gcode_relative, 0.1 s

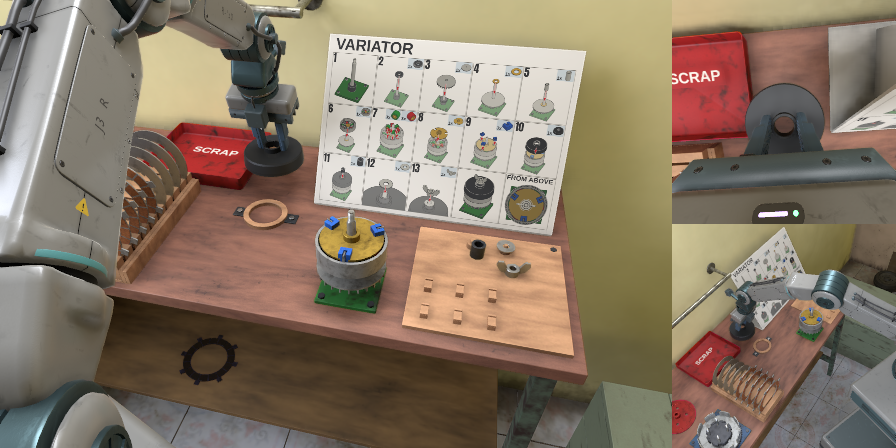R 681 355 89, 25 10 -96, 35 -94 -1, 32. Camera 72 -212 578, 63 44 -64, 56 -83 -2

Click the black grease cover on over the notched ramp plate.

G91 G1 X-10.8 Y-18.7 Z14.7 A0.0 B0.0 C0.0 S23.1
